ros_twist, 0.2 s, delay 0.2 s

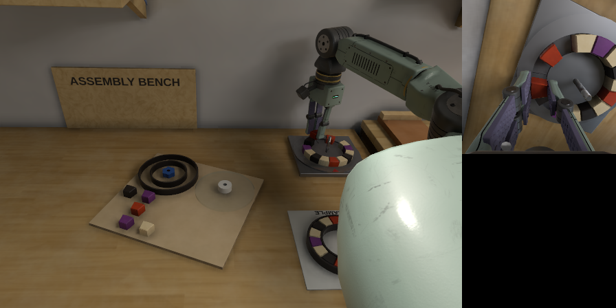R 870 -31 55, 0 0 -100, -93 -37 0, 21. Base. Camera 44 261 543, 82 -5 -57, -4 -100 3

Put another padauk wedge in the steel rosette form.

twist: {linear: {x: 0.002, y: -0.001, z: -0.018}, angular: {x: 0.00, y: 0.00, z: 0.00}}
gripper: {position: 0.017}
cmd_vel: {linear: {x: 0.000, y: 0.000}, angular: {z: 0.00}}
